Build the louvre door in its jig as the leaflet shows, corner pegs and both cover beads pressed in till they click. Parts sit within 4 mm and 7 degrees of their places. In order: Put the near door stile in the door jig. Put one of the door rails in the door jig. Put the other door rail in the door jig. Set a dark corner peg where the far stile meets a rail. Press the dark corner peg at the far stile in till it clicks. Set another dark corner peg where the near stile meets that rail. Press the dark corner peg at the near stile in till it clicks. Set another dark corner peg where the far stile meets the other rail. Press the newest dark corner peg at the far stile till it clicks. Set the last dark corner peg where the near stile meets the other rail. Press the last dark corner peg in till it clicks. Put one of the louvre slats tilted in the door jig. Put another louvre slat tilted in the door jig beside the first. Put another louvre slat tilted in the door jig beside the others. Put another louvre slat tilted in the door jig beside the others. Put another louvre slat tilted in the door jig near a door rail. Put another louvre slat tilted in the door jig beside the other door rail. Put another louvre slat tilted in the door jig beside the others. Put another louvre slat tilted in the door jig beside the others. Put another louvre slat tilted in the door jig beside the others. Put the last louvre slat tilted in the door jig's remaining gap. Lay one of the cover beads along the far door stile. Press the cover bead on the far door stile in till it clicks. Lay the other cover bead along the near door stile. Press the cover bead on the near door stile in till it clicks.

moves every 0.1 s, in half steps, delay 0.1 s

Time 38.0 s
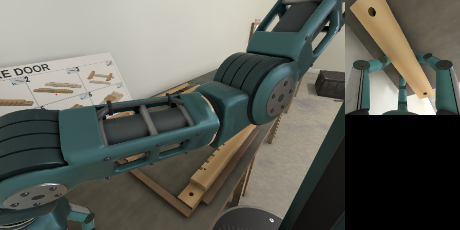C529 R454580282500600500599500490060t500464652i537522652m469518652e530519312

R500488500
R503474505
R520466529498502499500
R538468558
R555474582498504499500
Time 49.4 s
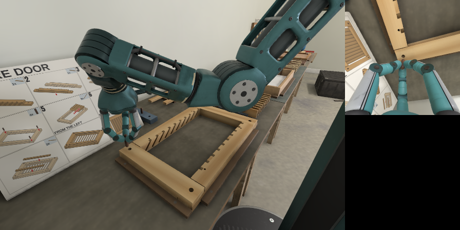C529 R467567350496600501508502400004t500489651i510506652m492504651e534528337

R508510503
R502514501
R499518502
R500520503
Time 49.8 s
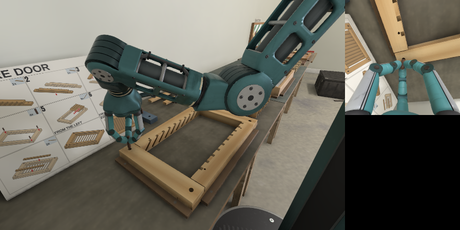C529 R468570350495600503509503400004t500489651i510506652m492504651e536529337

R502518501
R502518501
R500518500
R500516500
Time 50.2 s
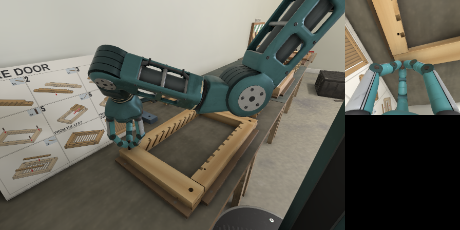C529 R468574351495600503509503400004t500489651i510506652m492504651e537530337

hold
hold
hold
Rt500505498i492496496m507496496
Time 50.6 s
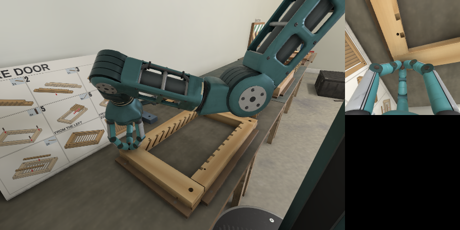C529 R468575351495600503508503400005t500488652i510506652m492505651e537530337

R502500501t500500501i499500500m501500500
R502498501t500499500i501500500m499500500
R500496500t500499500i501501500m499501500
R500490500498500499500t500499499i501501499
R499482502497500495500t500499499m500500499
R499478502495500493500
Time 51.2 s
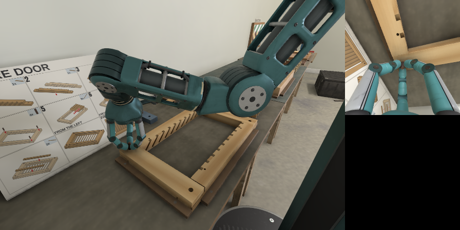C529 R468573351495600502509502400009t500487652i512507652m490506652e536529337

R497480500498500493500t500501501i499499501m502499501
Rt500502501i498499501m502499501
Rt500503501i497498501m503498501
Rt500504500i496498500m505497500
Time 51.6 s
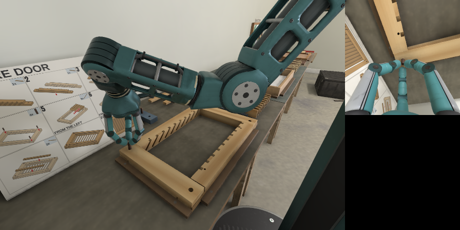C529 R468570351499600500508501400007t500488652i511506652m491505653e534528337

R500504500t500504500i496497500
R500510500t500505500i495497500
R500514500t500505500
R502518501498500499500t500505497i492496495m509495495
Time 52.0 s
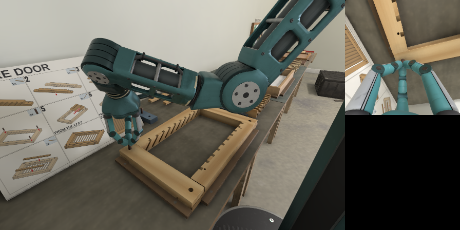C529 R468571351499600501509501400000t500492653i507504653m494503653e534528337

R502522501
R500524500
R500524500
R503522500
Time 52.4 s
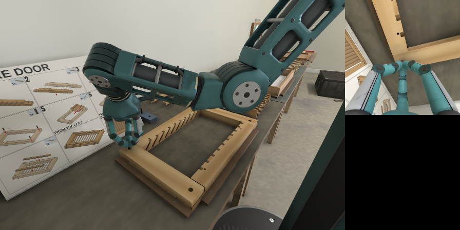C529 R468573351499600500509500400000t500492652i506504652m495503653e534528337

hold
hold
R502502501
R502490504t500503499i495497498m506497497
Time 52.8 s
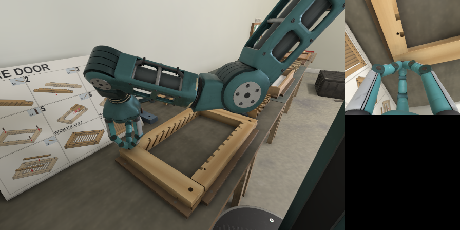C529 R468574351499600500509500400000t500492652i506504652m495503653e534528337

R505472519500506500500t500501500i499499500m502499499
R509460543498512503500t500497500i503502500m495503500
R517464572495520503500t500491500i508505500m491505499
R522476597495528503500t500489500i510506500m489506499
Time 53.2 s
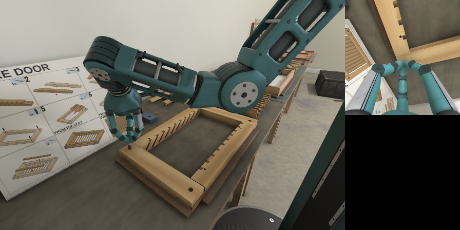C529 R469568356498600499503499400002t500490652i508505652m492504653e534528341

R524484608495532503500
R522486610495532503500
R521488609493532505500
R520488610495532506500
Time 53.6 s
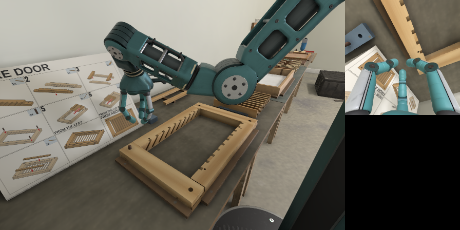C529 R474565378495600495481494402023t500480652i517510652m483510652e535527352

R517488611496534505500
R512490610495534503500
R501498605496536502500
R485508593496536502500
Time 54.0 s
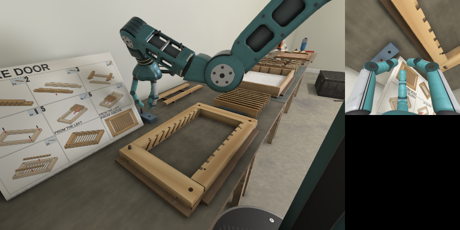C529 R477563400490599493459489410024t500480652i517510652m483510652e532522364

R463524565497534500500
R450538537501530498500
R457536509502522497500
R473526496501512498500
